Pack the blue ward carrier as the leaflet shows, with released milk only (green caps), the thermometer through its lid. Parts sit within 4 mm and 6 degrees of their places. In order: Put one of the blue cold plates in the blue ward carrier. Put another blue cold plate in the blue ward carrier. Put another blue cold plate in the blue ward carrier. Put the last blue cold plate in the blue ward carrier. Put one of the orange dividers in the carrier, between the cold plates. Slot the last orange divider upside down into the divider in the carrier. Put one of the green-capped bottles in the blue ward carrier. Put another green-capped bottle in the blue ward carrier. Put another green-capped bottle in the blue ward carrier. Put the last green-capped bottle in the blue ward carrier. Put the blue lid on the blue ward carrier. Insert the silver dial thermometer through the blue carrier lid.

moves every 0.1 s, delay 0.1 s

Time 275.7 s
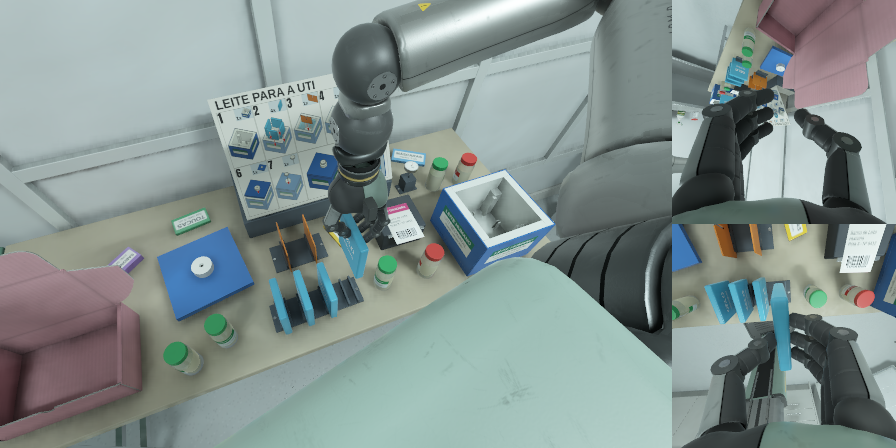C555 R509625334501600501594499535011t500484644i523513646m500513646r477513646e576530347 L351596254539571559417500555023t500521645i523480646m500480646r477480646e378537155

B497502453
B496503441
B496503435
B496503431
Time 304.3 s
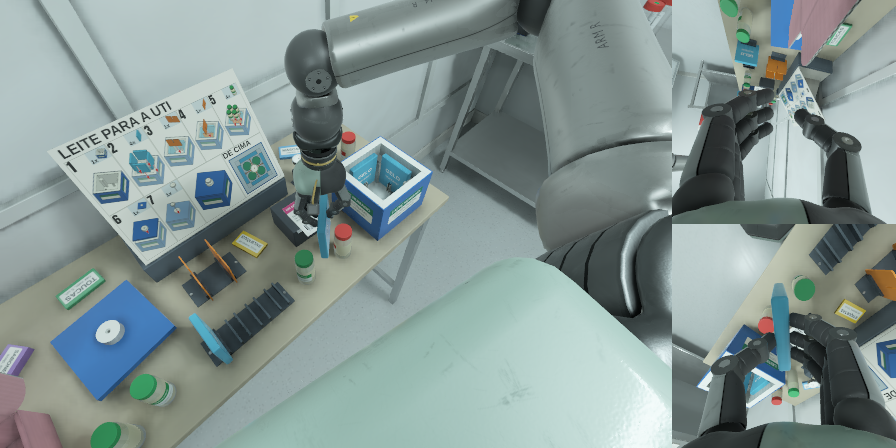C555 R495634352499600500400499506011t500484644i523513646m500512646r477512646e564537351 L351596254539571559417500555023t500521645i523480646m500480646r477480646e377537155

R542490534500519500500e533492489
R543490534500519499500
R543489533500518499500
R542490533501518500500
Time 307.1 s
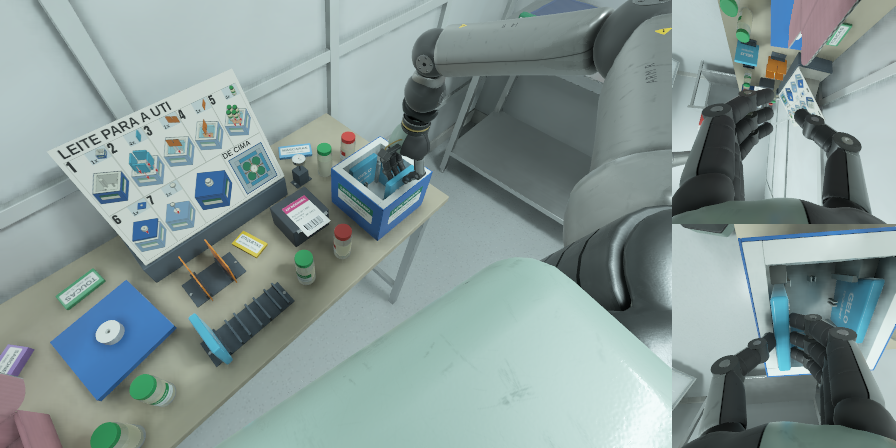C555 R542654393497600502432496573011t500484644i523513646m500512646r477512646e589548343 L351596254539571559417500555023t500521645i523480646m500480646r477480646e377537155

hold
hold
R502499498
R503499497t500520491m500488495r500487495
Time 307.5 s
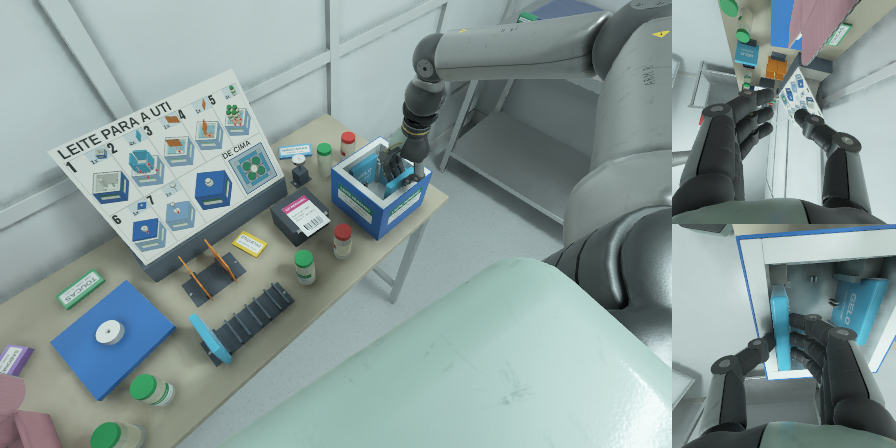C555 R542655394496600503432495573011t500484644i523513646m500512646r477512646e589548343 L351596254539571559417500555023t500521645i523480646m500480646r477480646e377537155

R503499496t500516494i500489495m500490496r500490496
R503499496t500511496i500492497m500493497r500493497
R504499496t500504499i500497499m500498499r500497499
R504499495t500500499i500500501m500500499r500499500
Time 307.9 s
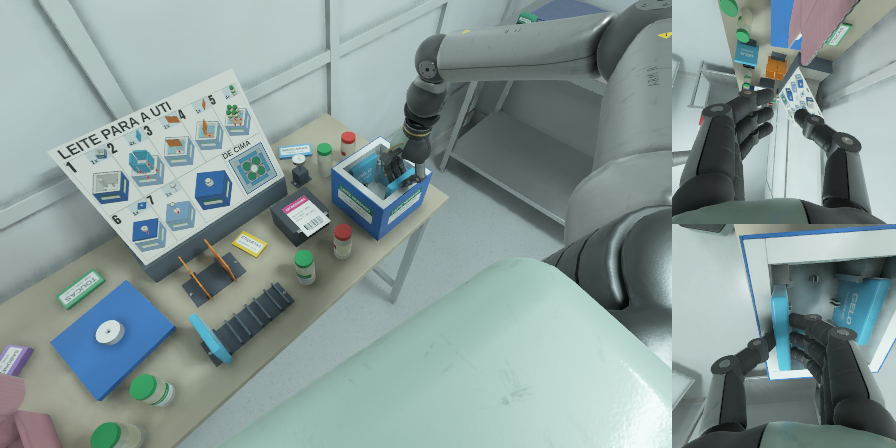C555 R542655393496600503432495573012t500483645i523513646m500513646r477512646e591548342 L351596254539571559417500555023t500521645i523480646m500480646r477480646e377537155

R505500495i500500499m500500499r500500499
R505500494i500499499m500498499r500499499
R505500494m500498500
R506500494t500497500i500499499m500499499r500499499
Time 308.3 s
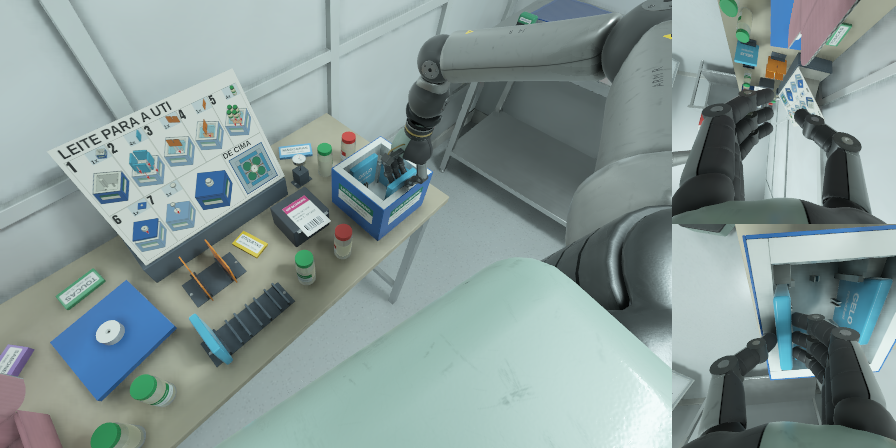C555 R543655392496600504432495573015t500483644i523516647m500516647r477516647e592549341 L351596254539571559417500555023t500521645i523480646m500480646r477480646e378537155

R506500494t500493501i500504499m500504499r500504499
R506500494t500497501i500501499m500502499r500502499
R506500494t500495501i500503499m500503499r500504499
R505500494t500496500m500501499
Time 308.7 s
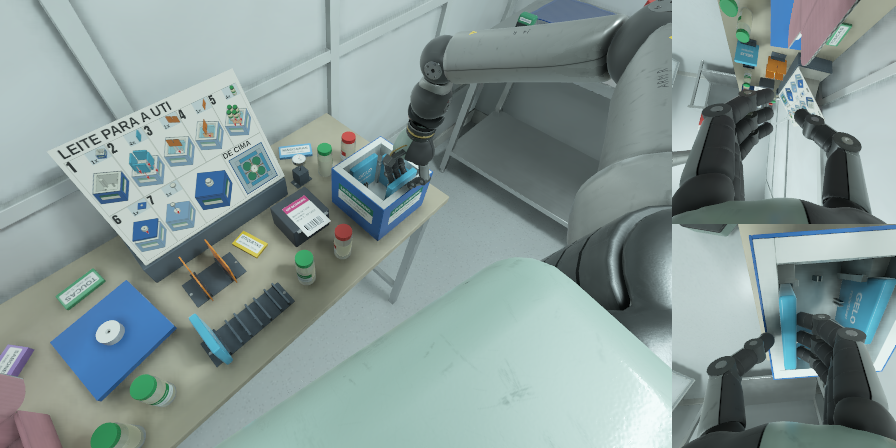C555 R544655391496600503432495573025t500479645i523522647m500522647r477522647e593549341 L351596254539571559417500555023t500521645i523480646m500480646r477480646e378537155

R505500495t500493500i500503499m500504499r500504499
R505501495t500491500i500506499m500506499r500507499
R504506496t500492500i500507499m500507499r500508499
R502513498t500495500m500506499r500506499
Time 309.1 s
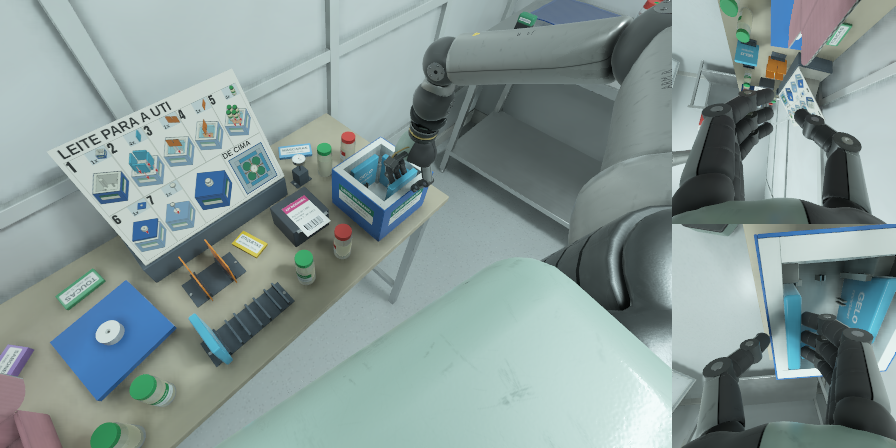C555 R545655390496600503432495573037t500473645i523528647m500528647r477528646e594549340 L351596254539571559417500555023t500521645i523480646m500480646r477480646e377537155

R501516499t500498500m500503499r500502500
R500517500i500499500m500499500r500499501
R500516499i500498501r500497501
R500513499t500498500i500500501m500499501r500500501
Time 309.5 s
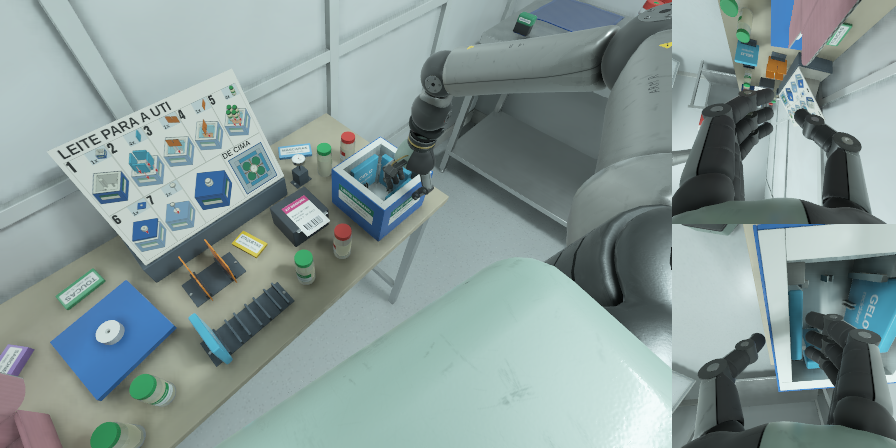C555 R545662390497600503432496573046t500469645i523532646m500533646r477533646e592551341 L351596254539571559417500555023t500521645i523480646m500480646r477480646e377537155

R500507500
R500500501r500501500
R500489500
R500477499
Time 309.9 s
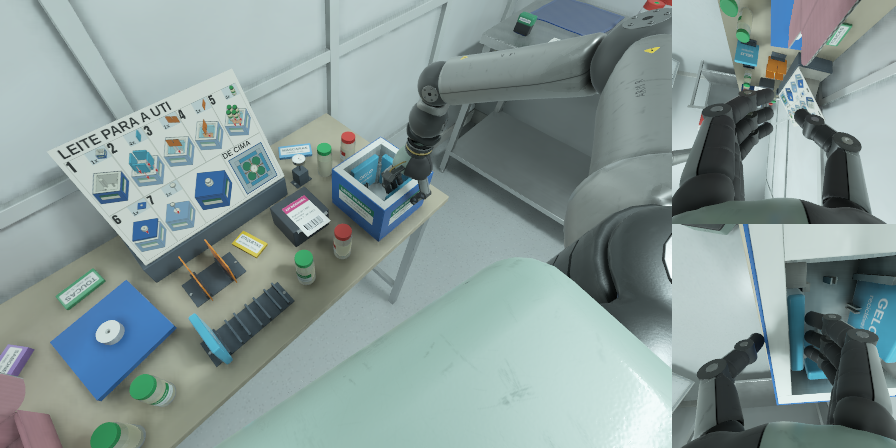C555 R545665390497600503432496573047t500467645i523532647m500532647r477532647e591552342 L351596254539571559417500555023t500521645i523480646m500480646r477480646e377537155

R499466498
R496461496500498500500t500502500i500498500m500498500r500498500
R483472485500492500500t500505500i500495500m500495500r500495500
R468486473500487500500i500495500r500495500e490491505
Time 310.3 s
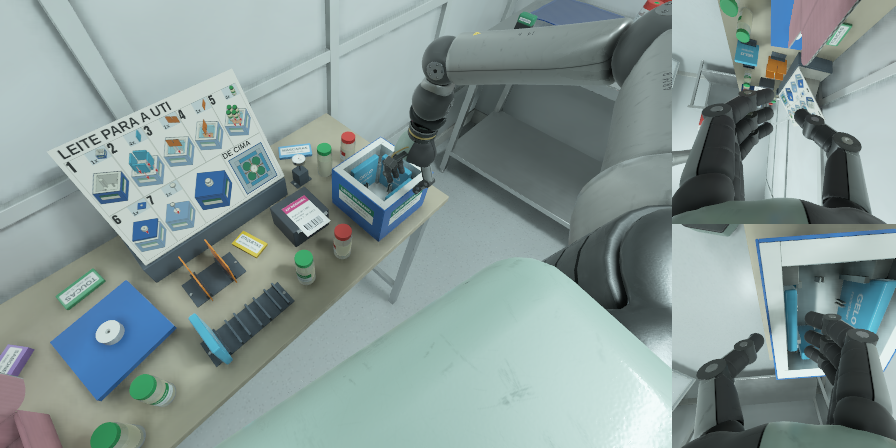C555 R544652389496600503431495572047t500467645i523532647m500531647r477532647e594549340 L351596254539571559417500555023t500521645i523480646m500480646r477480646e377537155

R460496467500484499500t500502500i500498500m500499500r500499500
R458500466500483499500t500510498i500494499m500495499r500495499
R459503464499483499500t500502500i500499500m500499500r500499500
R458502464499483500500t500508498i500495499m500496499r500495499
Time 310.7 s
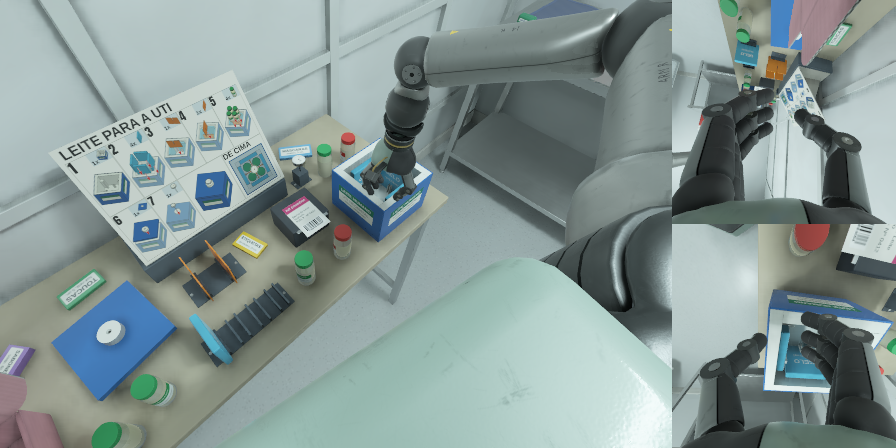C555 R528650377497600503417496555038t500472645i523527647m500527646r477528647e589547343 L351597254539571559417500555023t500521645i523480646m500480646r477480646e377537155

R459501465500483500500t500498500i500501500m500500501r500500501e468497513
R459502464500482500500e465496513
R459501465500482500500t500496501r500501500e462499512
R459501465500483500500e459499511
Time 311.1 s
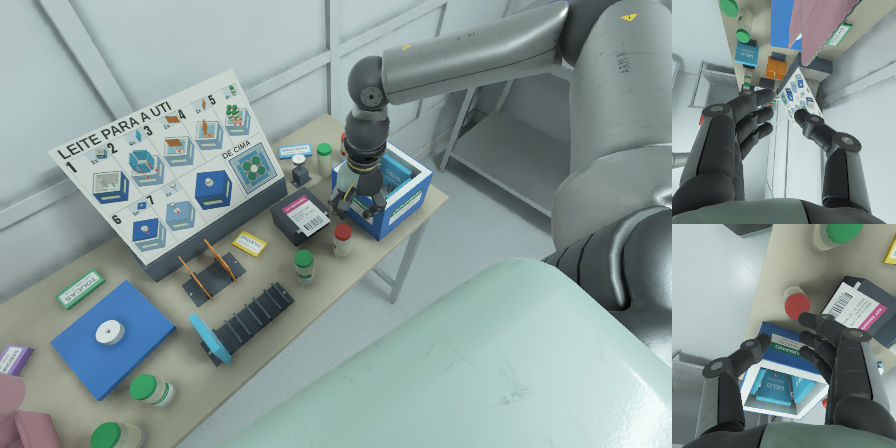C555 R510650361497600502405497532033t500475644i523525646m500526647r477526647e576545348 L351596254539571559417500555023t500521645i523480646m500480646r477480646e377537155

R459502465500483500500e457499510
R459502465499483500500e452501508 Le499500502
R459502465499483500500e449502504
R460502465500483500500
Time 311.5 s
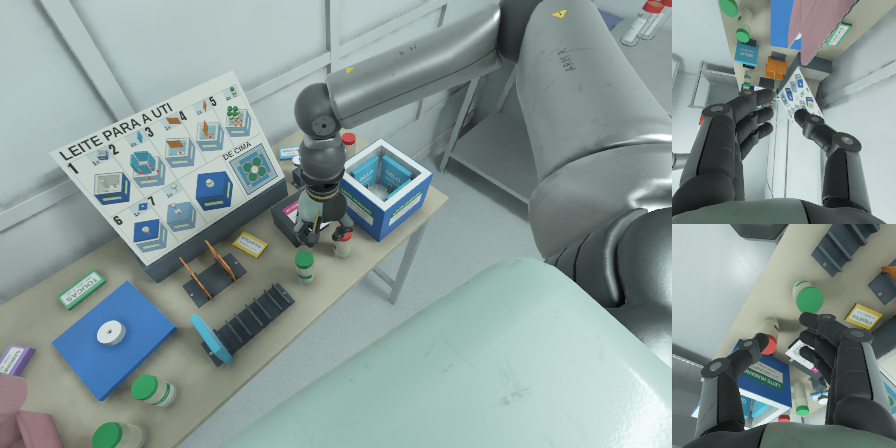C555 R489652345498600501400498503035t500473645i523526646m500526647r477526646e553546353 L351596254539571559417500555023t500521645i523480646m500480646r477480646e378537155

R459501465500483500500
R460502465500483500500
R460501466500483500500e447502491
R460502466500483500500e446501487
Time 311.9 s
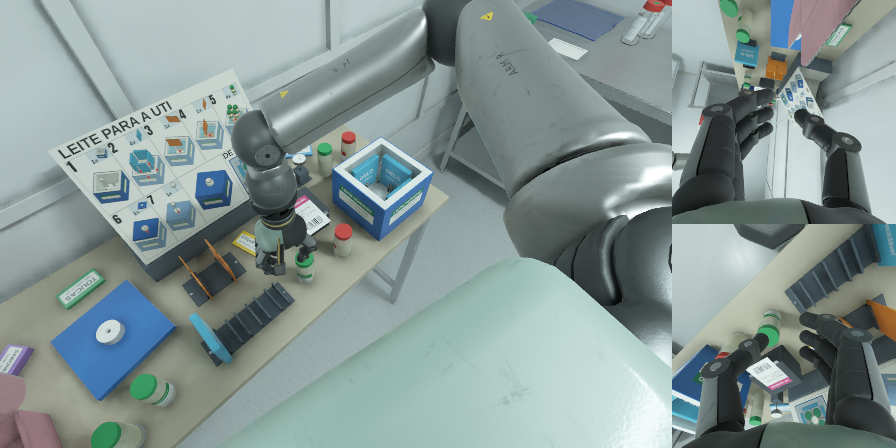C555 R473652331498600500402499480036t500473645i523526646m500526647r477526646e536547352 L351596254539571559417500555023t500521645i523480646m500480646r477480646e378537155

R459502466500483500500e449502485
R459502465500483500500e449503481
R460501465500483500500 Le498503502
R460501465500483500500
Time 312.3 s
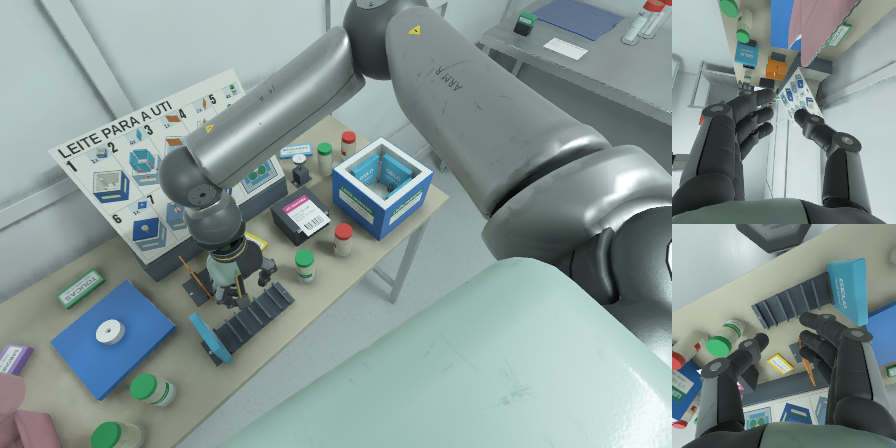C555 R452654315500600500412500453036t500473645i523526646m500526647r477526646e508548343 L351596254539571559417500555023t500521645i523480646m500480646r477480646e378537155

R462505466500483500500
R464507469500485500500
R477514480500490500500
R490517491e484510487
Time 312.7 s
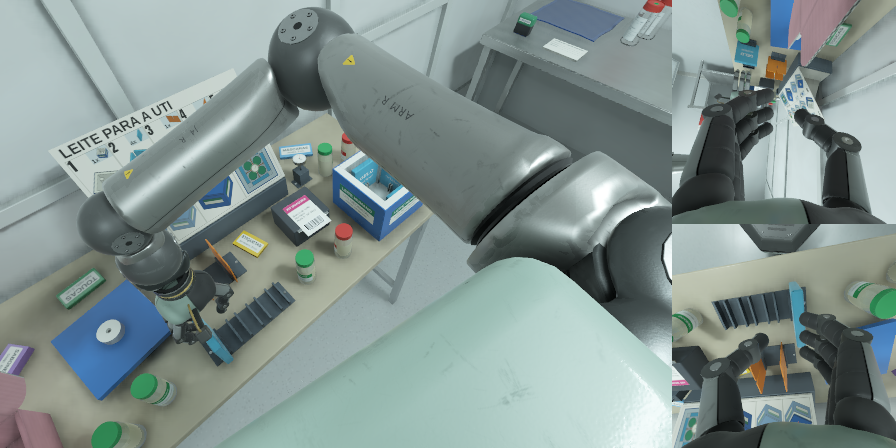C555 R438656302501600500424501435036t500473645i523526646m500526647r477526646e495550334 L352596254539571559417500555023t500521645i523480646m500480646r477480646e378537155

R499512498500499501500
R502503500
hold
hold
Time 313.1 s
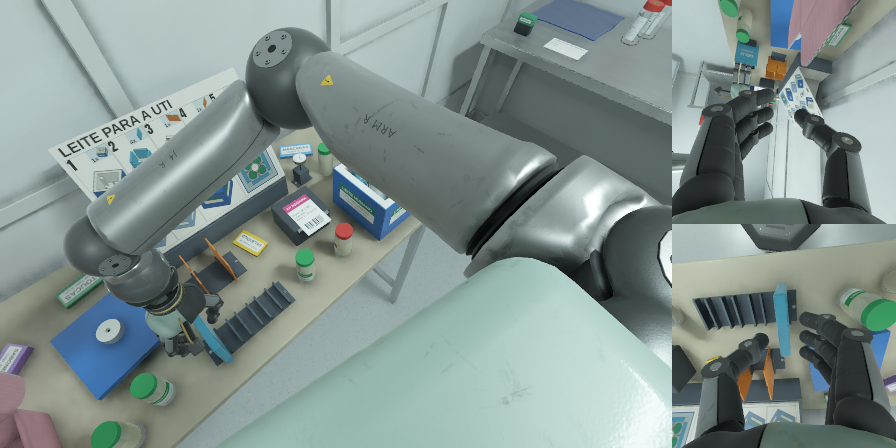C555 R435660300500600500427501432036t500473645i523526646m500526647r477526646e491552331 L352595254539571559417500555023t500521645i523480646m500480646r477480646e378537155

R500507500500499501500
R498516501500499502500
R499519501
R501516500t500501500i500499500m500497499r500499500
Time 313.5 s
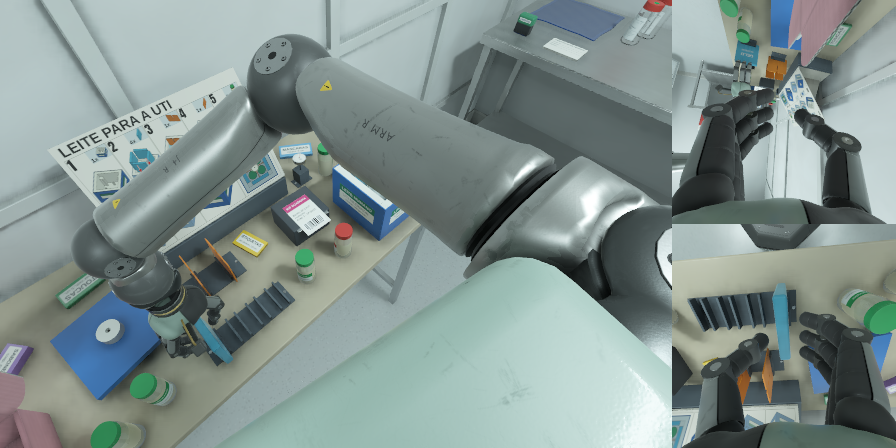C555 R434664301499600500427500431036t500473645i523526646m500526647r477526646e491555331 L352595254539571559417500555023t500521645i523480646m500480646r477480646e378537156

R502509500t500504500i500496500m500494499r500496500
R502503500
Rt500504500i500496500m500495500r500496500
Rt500504500i500496500m500496500r500496500
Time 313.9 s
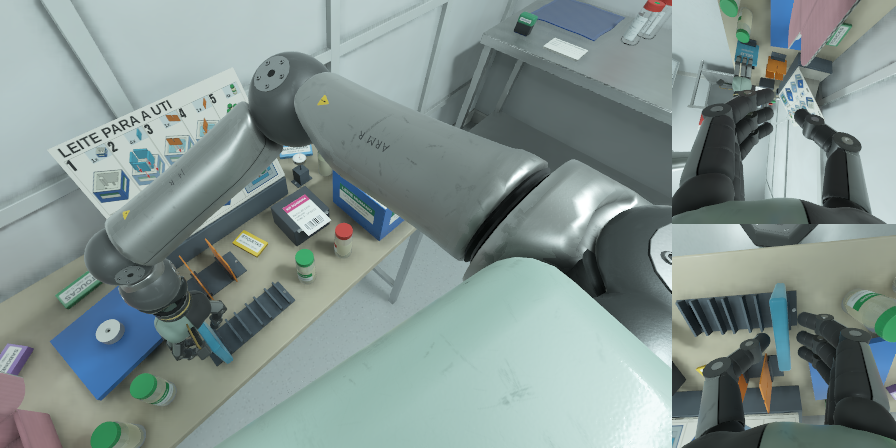C555 R434668301499600500427499431028t500476645i523523646m500521646r477523646e490558330 L352595254539571559417500555023t500521645i523480646m500480646r477480646e378537155

Rt500504500i500496500m500496500r500496500
Rt500504500i500496500m500496500r500496500
Rt500504500i500496500m500496500r500496500
Rt500504500i500496500m500496500r500496500
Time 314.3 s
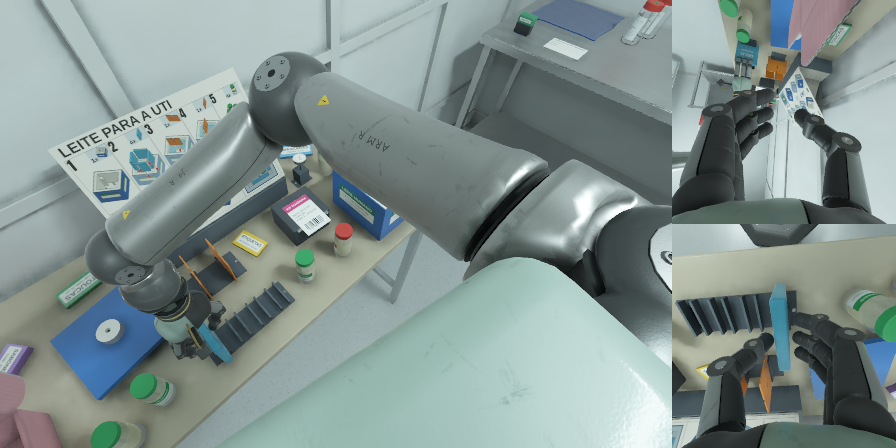C555 R434668301499600500427499432020t500479645i523519646m500517646r477519646e490558331 L352595254539571559417500555023t500521645i523480646m500480646r477480646e378537155

Rt500504500i500496500m500496500r500496500
Rt500504500i500496500m500495500r500496500
Rt500499500i500496500m500501500r500496500
Ri500495500m500501500r500498500
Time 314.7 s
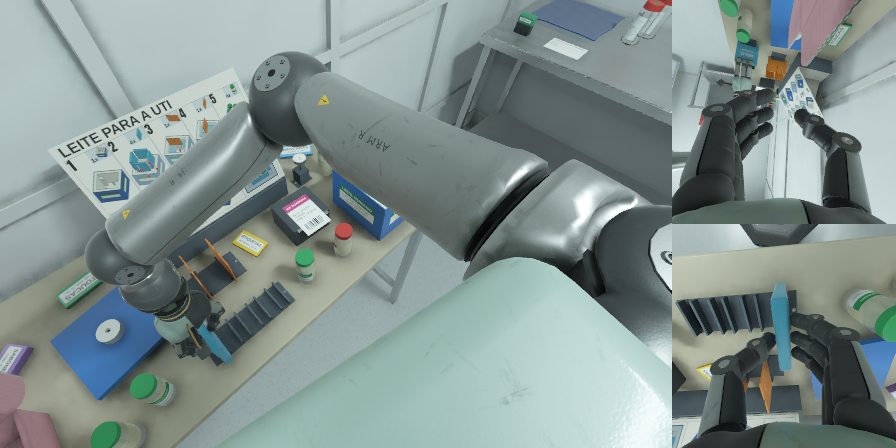C555 R434668301499600500427499432014t500482645i523514647m500514647r477514647e490558331 L352595254539571559417500555023t500521645i523480646m500480646r477480646e378537155

Rt500506498i500498499m500496499r500498499
Rt500518493i500495497m500491497r500494497
Rt500526488i500490496m500486495r500489496
R502498500t500526487i500488495m500486494r500487495
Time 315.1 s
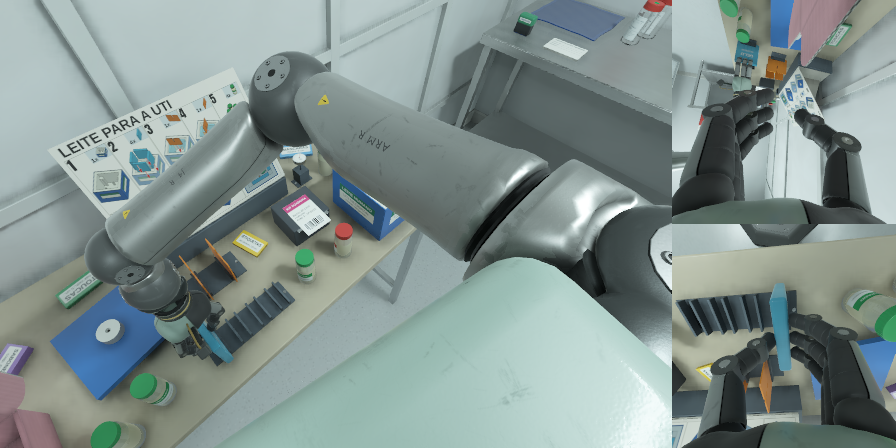C555 R434668301499600500427499432012t500483645i523513646m500513647r477513646e490558331 L352595254539571559417500555023t500521645i523480646m500480646r477480646e378537155

R502488500i500487495m500485494
R502476500500499500500
R504462503500497500500e505473505
R507452506500493500500e509464508
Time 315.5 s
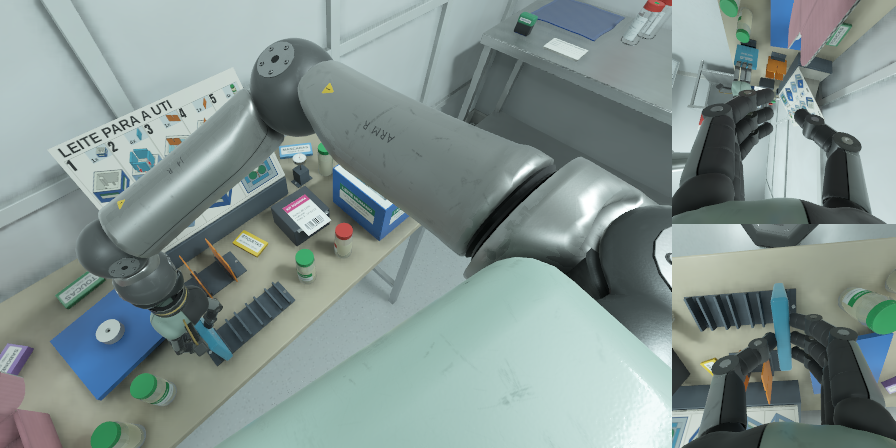C555 R434662301499600500428499431011t500484644i523513646m500513647r477513646e491555332 L352595254539571559417500555023t500521645i523480646m500480646r477480646e378537155

R515455515500486500500
R523464522500478500500
R527477527500474500500
R527485529500473500500
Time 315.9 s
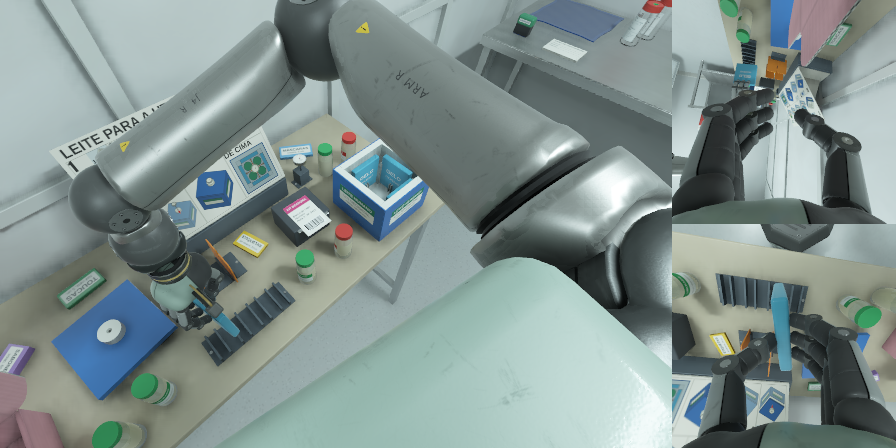C555 R442645310498600500451499413011t500484644i523513646m500513647r477513646e503539339 L352596254539571559417500555023t500521645i523480646m500480646r477480646e378537156

R527491529500473499500
R527492528500473499500e524483509
R526492527500473500500e525483508
R527492527500473500500e526485508
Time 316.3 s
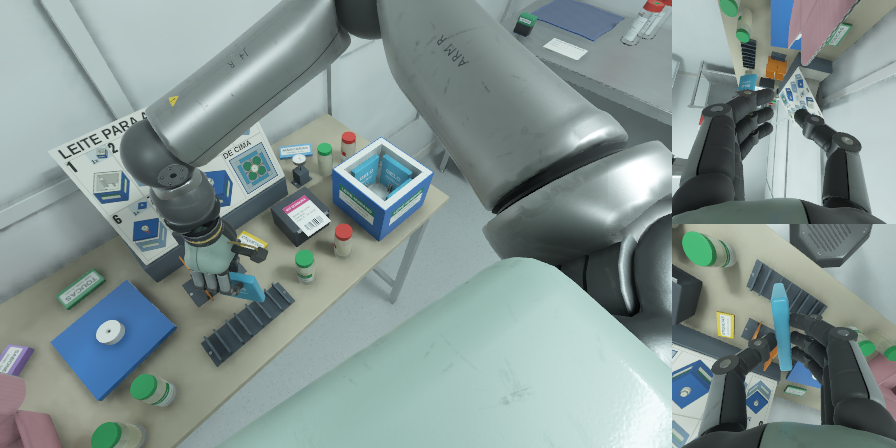C555 R452642320499600500485500401011t500484644i523513646m500513647r477513646e511533343 L352596254539571559417500555023t500521645i523480646m500480646r477480646e378537155

R528492528501473500500e526486507
R528492528501473500500e525487505
R527492528500473500500e526488504
R527492528500473500500e525488503
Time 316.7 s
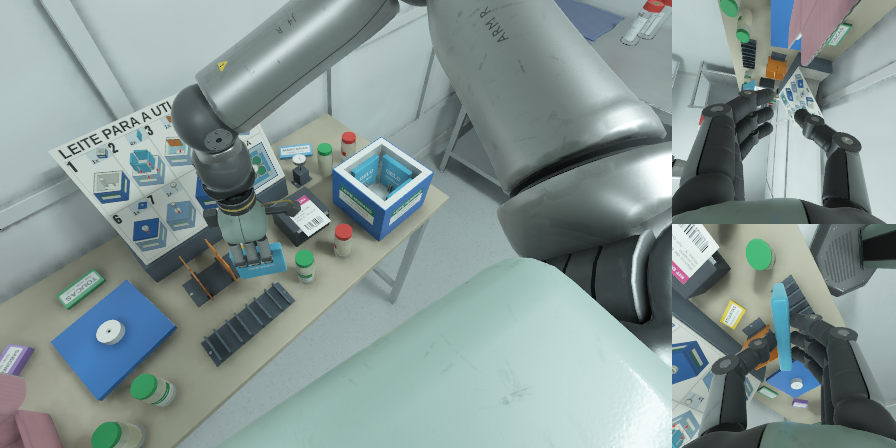C555 R463639333499600500525500403011t500484644i523513646m500513647r477513646e524527346 L351596254539571559417500555023t500521645i523480646m500480646r477480646e378537155

R527492528500473500500e526492504
R527492527500473500500e530500506
R527492528500473500500e529503505
R527492528500473500500e530506505
